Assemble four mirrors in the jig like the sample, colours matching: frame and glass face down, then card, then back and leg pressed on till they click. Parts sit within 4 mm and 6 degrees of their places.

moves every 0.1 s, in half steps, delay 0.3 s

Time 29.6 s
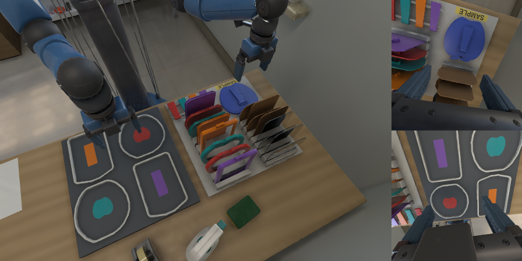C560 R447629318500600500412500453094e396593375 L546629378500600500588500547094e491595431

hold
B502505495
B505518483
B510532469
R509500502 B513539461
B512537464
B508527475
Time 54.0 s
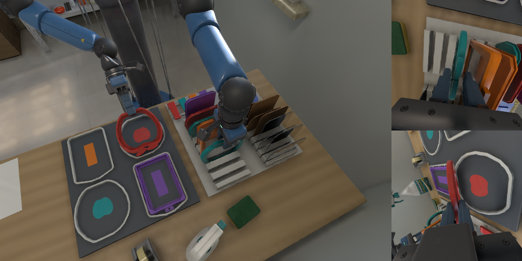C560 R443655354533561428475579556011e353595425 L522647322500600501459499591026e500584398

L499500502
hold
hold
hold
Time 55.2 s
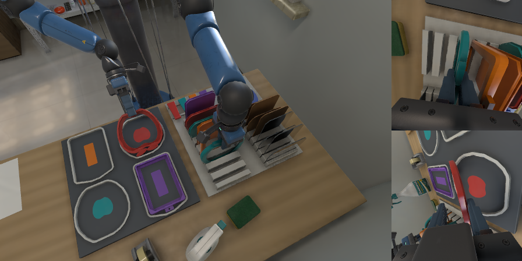C560 R443657354532563429474577558042e354595425 L522649322500600500459500591013e500584398

R497546510521500509500 L448404476476500552500
R497534508515500507500 L442400471474500558500
R496520509509500504500 L440400467476498562500
R494510511505500504500 L436414459488490562500
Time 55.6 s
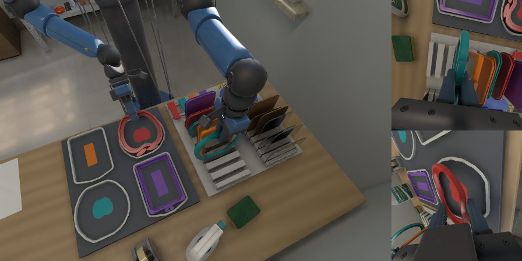C560 R441668357527576441469565569042e358597425 L517633319483598492459500591013e502584399

R493502512 L431432455504486558500
R492496514 L422456461519484555500
R491490516501500498500 L415480476533484553500
R493480512503498500500 L412496496542488550500
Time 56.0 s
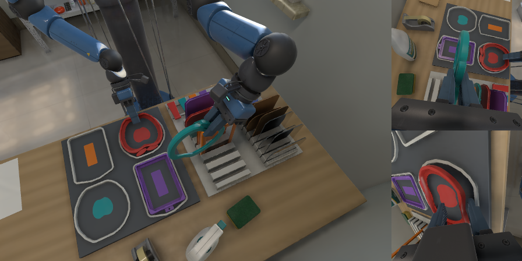C560 R441674359524582447466558574042e361598425 L504612312444579477456495590013e507582398

R495468506504498501500 L410502512549492548500
R497460488510496503500 L410504522550494546500
R497458468518490503486 L411504525550496543500
R498460450522484501500 L414498520551496542500
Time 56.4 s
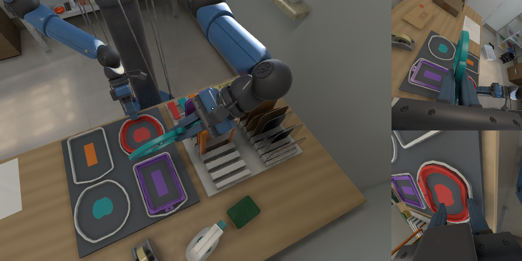C560 R439671362524582448466557575042e357596426 L485606307418556485456457579013e506577391

R493466440522480494500 L419494511548496539500
R489468432518476486500 L434492505539496532500
R483468427511472478500 L454492500529496522500
R474464422502468471500 L476494499514496511500
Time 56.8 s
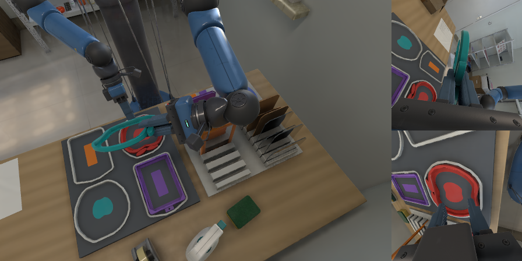C560 R438663356526588460460547578042e363597431 L466607312404529499475419552013e502575389

R465458421493466467500 L490496500505498504500
R461450420482466461500 L499498502
R457444422473466457500
R456438429464468455500
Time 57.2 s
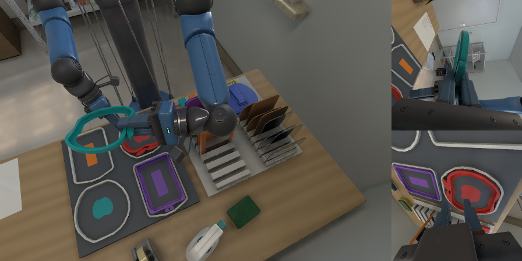C560 R434655340547585476451547573028e378600429 L455605312401512500489406532013e498575387

R454432438457470457500
R460430450453472459500
R468428460450474460500
R475426471450476460500
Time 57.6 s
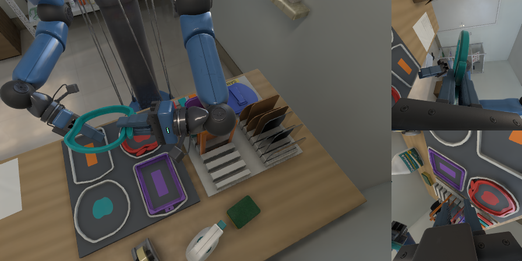C560 R425643323576561478455575549028e384601416 L455605312401511500489406531013e498575387

R483424479450474460500
R496426489451474462500
R504430495454474465500
R510442500463478469500
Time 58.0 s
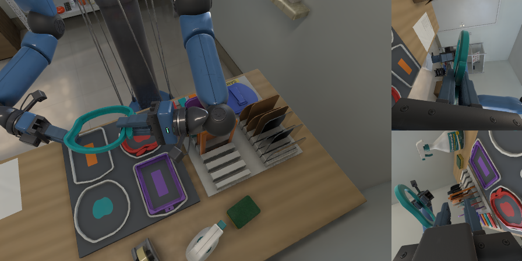C560 R417627314595525479476597509028e382601403 L455605312401511500489406531013e498575387

R510456503474482478500
R506476505487490487500
hold
hold
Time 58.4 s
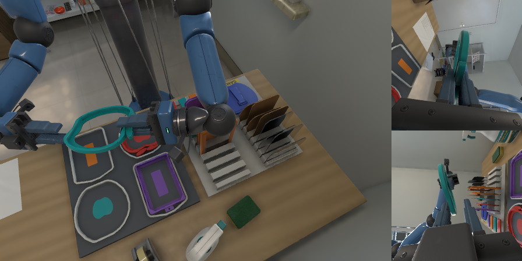C560 R417612312600494494504596473028e378599391 L455605312401511500489406531013e498575387

R502500501500500500500
hold
B500501500
B499507499
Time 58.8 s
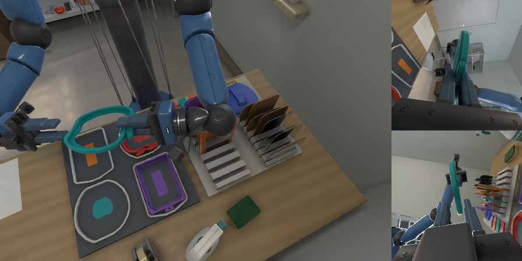C560 R418609313599488499511594468028e378598389 L455605312401511500489406531013e498575387

R500498500 B497516497
B494527494
L508496506499500502500 B492536492
B490544491
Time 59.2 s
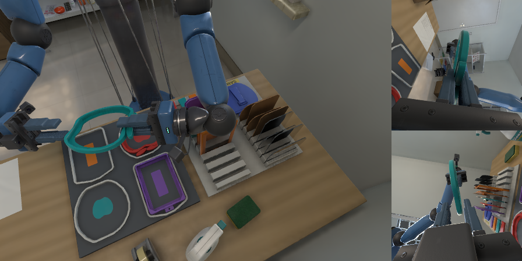C560 R418610313599488499511594468028e379598389 L455605313401512500489406531013e499575388

B489549490
B489551489
B490549489
B490546490
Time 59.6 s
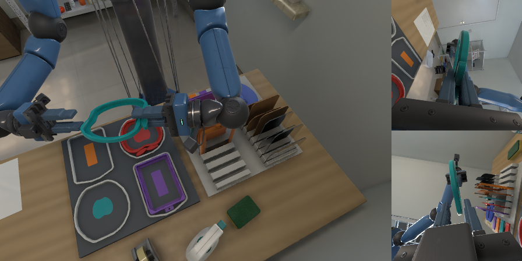C560 R428610321599488497510594468028e390598398 L465605320401511503490406532013e510575394

L497502498 B491540491
B493532493
B496522495
B498512498
